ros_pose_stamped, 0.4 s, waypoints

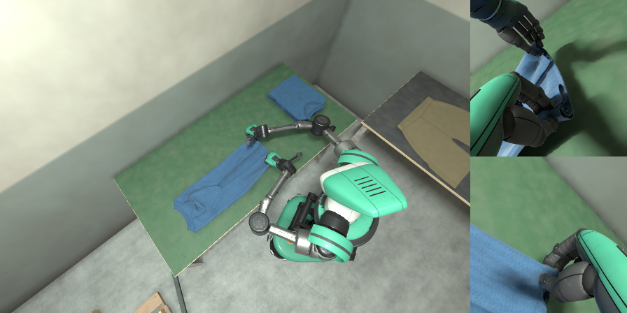R 637 -212 101, -9 -4 -100, 94 -35 -7, 0, tips 15 44 123, 21 57 125, 4 56 125, -12 51 122, -28 53 109. L 448 -139 100, 9 -13 -99, -93 34 -13, 0, tips 15 -43 123, 22 -57 126, 4 -56 125, -13 -52 122, -27 -54 110. Base. Camera 333 428 1366, 24 -34 -91, -87 -50 -4
right_pose: {position: {x: 0.6369, y: -0.2120, z: 0.1013}, orientation: {x: -0.819, y: -0.572, z: 0.048, w: 0.007}}
right_gripper: {position: 0.0000}
right_thumb: {thumb_x: 0.0146, thumb_y: 0.0435, thumb_z: 0.1225}
right_index: {index_x: 0.0211, index_y: 0.0571, index_z: 0.1255}
right_middle: {middle_x: 0.0041, middle_y: 0.0557, middle_z: 0.1249}
right_ring: {ring_x: -0.0121, ring_y: 0.0510, ring_z: 0.1220}
right_little: {little_x: -0.0276, little_y: 0.0530, little_z: 0.1092}
left_pose: {position: {x: 0.4478, y: -0.1386, z: 0.1002}, orientation: {x: 0.567, y: -0.820, z: 0.078, w: 0.002}}
left_gripper: {position: 0.0000}
left_thumb: {thumb_x: 0.0154, thumb_y: -0.0430, thumb_z: 0.1227}
left_index: {index_x: 0.0215, index_y: -0.0571, index_z: 0.1255}
left_middle: {middle_x: 0.0040, middle_y: -0.0558, middle_z: 0.1247}
left_ring: {ring_x: -0.0126, ring_y: -0.0518, ring_z: 0.1221}
left_little: {little_x: -0.0272, little_y: -0.0535, little_z: 0.1095}
base: {forward: 0.0000, left: 0.0000, turn_left: 0.000}

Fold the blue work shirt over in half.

right_pose: {position: {x: 0.6463, y: -0.1913, z: 0.1521}, orientation: {x: -0.815, y: -0.573, z: 0.080, w: -0.001}}
right_gripper: {position: 0.0003}
right_thumb: {thumb_x: 0.0178, thumb_y: 0.0634, thumb_z: 0.1135}
right_index: {index_x: 0.0196, index_y: 0.0419, index_z: 0.1194}
right_middle: {middle_x: 0.0043, middle_y: 0.0501, middle_z: 0.1224}
right_ring: {ring_x: -0.0121, ring_y: 0.0509, ring_z: 0.1220}
right_little: {little_x: -0.0275, little_y: 0.0529, little_z: 0.1092}
left_pose: {position: {x: 0.4563, y: -0.1171, z: 0.1502}, orientation: {x: 0.560, y: -0.820, z: 0.113, w: 0.028}}
left_gripper: {position: 0.0006}
left_thumb: {thumb_x: 0.0180, thumb_y: -0.0630, thumb_z: 0.1135}
left_index: {index_x: 0.0196, index_y: -0.0422, index_z: 0.1195}
left_middle: {middle_x: 0.0041, middle_y: -0.0488, middle_z: 0.1218}
left_ring: {ring_x: -0.0126, ring_y: -0.0507, ring_z: 0.1211}
left_little: {little_x: -0.0272, little_y: -0.0527, little_z: 0.1095}
